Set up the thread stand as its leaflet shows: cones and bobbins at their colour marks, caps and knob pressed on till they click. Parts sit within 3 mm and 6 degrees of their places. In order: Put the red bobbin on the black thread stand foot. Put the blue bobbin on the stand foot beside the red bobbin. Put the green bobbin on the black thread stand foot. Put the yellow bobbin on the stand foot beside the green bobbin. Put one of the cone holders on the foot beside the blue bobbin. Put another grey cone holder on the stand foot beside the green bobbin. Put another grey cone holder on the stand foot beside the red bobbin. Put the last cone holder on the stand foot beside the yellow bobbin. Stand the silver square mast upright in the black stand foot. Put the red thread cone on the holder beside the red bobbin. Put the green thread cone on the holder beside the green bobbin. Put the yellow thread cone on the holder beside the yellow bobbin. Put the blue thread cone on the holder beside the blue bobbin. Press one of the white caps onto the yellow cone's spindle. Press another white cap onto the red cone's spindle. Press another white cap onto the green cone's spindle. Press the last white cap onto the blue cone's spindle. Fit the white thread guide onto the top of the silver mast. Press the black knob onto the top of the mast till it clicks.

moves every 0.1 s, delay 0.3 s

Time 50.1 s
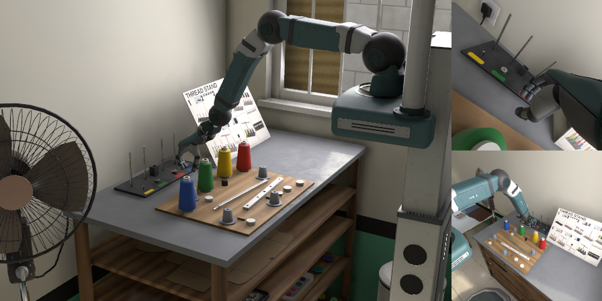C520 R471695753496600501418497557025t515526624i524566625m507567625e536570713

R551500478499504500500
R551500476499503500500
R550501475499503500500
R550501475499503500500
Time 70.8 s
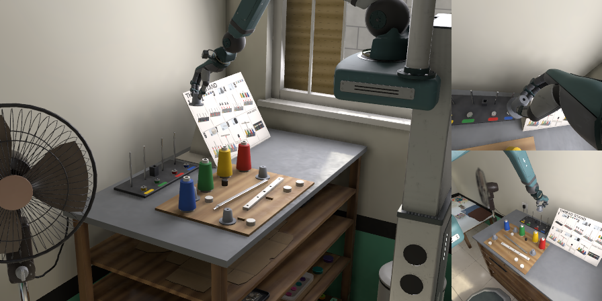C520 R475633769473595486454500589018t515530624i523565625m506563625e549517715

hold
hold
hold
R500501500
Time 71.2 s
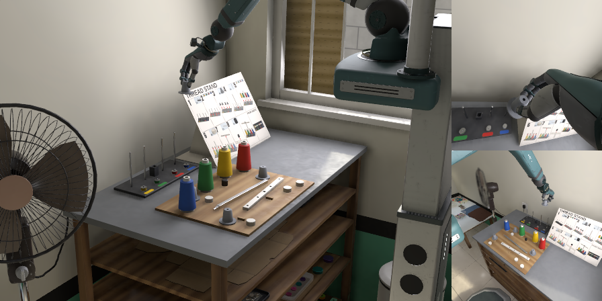C520 R467627777473595486454500589018t515530624i523565625m506563625e548520717

R500506500e500506500
R500512500e500512500
R500517500e500517500
R500521500e500520500
R500526500e499524501
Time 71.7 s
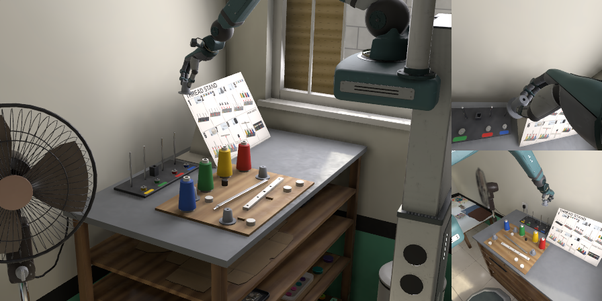C520 R467628777473595486454499589018t515530624i523565625m506563625e548521717

R500524500e499523501
R500520500e500520500
R500519500e500520500
R500519500e500520500
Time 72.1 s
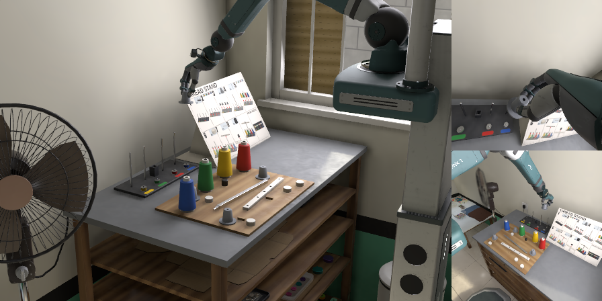C520 R467637777473595486454500589018t515530624i523565625m506563625e547530717

R500520500e500520500
R500519500e500520500
R500520500e500520500
R500519500e500519500
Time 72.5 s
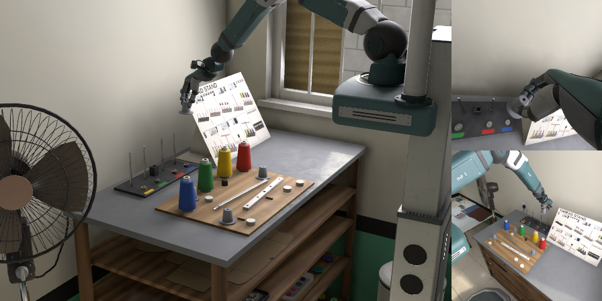C520 R467646777473595486454500589018t515530624i523565625m506563625e547539717

R500519500e500519500
R500519500e500519500
R501519500e500519500
R501518500e501519500
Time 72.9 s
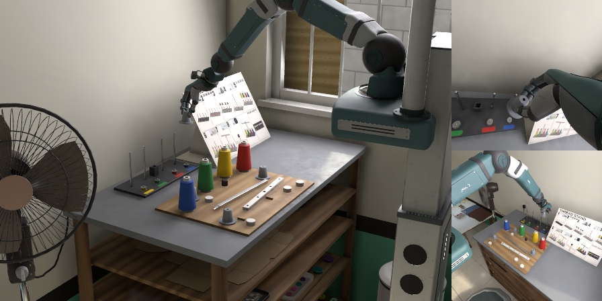C520 R467655777473595486454500589018t515530624i523565625m506563625e547547717

R500520500e500521500
R500520500e500521500
R500519500e501519500
R500514500e501516499
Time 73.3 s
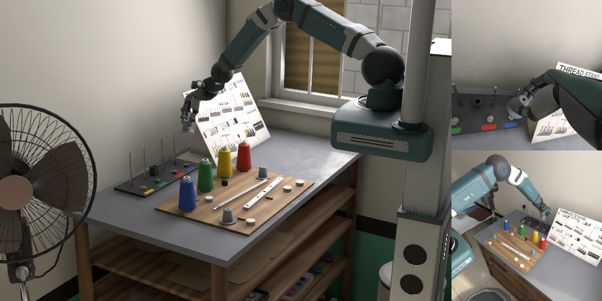C520 R467663777473595486454500589018t515530624i523565625m506563625e547555717

R500508500e501510499
hold
hold
hold
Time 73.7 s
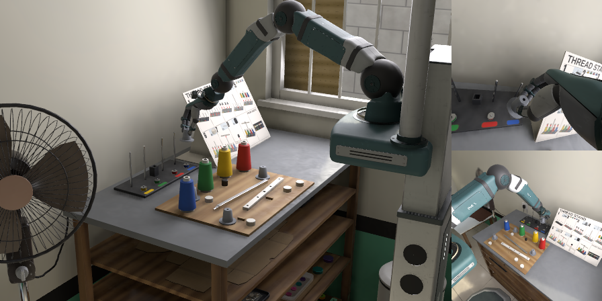C520 R467671777473595486454499589018t515530624i523565625m506563625e548564717

hold
Rt501516496i499490497
R500498501
R498492502
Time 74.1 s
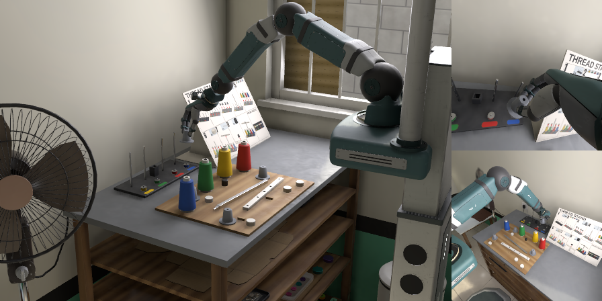C520 R467671777473595486454500589018t515530624i523565625m506563625e548564717

R494486506t502515495i498491497
R486482513t502513496i498492498m500494498
R480483520500501500500t501512497i499493498m500495498
R476487525
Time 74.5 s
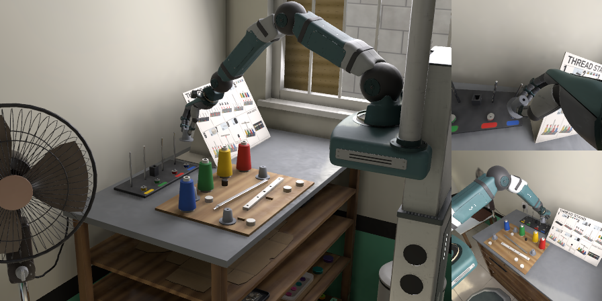C520 R466669777473595486454500589019t515530624i524564625m506563625e548564717

R478493523
R484500516
R491504509
R497503504t501511497
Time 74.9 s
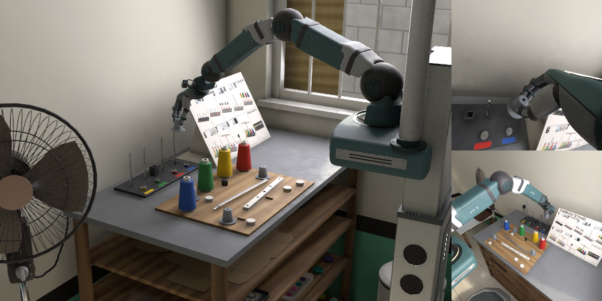C520 R457663786473595486454500589019t515530624i524564625m506563625e546569718

Rt502510497i498494498m500496498
hold
hold
Rt501514496i499492498m500495498
